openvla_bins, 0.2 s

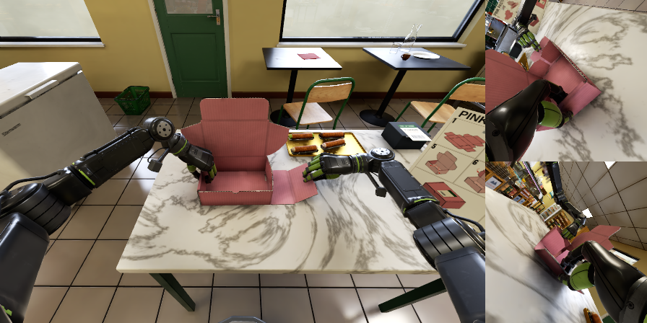R 228 58 669, -62 41 67, -78 -30 -55, 5, tips 15 35 125, 24 55 126, 6 55 125, -10 40 66, -21 39 60. L -137 58 661, -8 61 79, -99 -12 -1, 7, tips 15 -38 124, 23 -64 124, 6 -58 125, -10 -43 56, -22 -42 51. Base. Camera 548, 0 -72 -69

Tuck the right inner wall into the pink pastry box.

128 128 128 128 128 128 0 128 130 127 128 127 128 128 127 128 128 128 128 128 128 128 128 128 128 128 128 128 0 128 128 128 128 128 128 128 128 128 128 128 128 128 128 128 128 128 128
